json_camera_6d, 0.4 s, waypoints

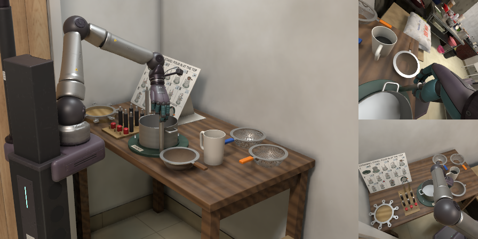R -71 -7 2117, -10 90 42, 29 42 -86, 12, tips 15 33 125, 23 60 124, 6 61 124, -10 43 56, -22 42 51. Base. Camera 937, 1 -93 -36
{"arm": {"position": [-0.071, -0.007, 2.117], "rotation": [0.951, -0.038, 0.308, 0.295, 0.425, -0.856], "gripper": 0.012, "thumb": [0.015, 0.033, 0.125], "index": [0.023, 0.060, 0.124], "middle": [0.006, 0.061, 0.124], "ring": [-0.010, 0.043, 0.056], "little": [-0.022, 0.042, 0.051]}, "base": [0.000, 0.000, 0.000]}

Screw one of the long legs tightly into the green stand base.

{"arm": {"position": [-0.071, -0.005, 2.116], "rotation": [0.967, 0.173, -0.187, -0.244, 0.423, -0.873], "gripper": 0.000, "thumb": [0.016, 0.044, 0.121], "index": [0.023, 0.057, 0.124], "middle": [0.006, 0.055, 0.122], "ring": [-0.010, 0.043, 0.056], "little": [-0.021, 0.042, 0.051]}, "base": [0.000, 0.000, 0.000]}
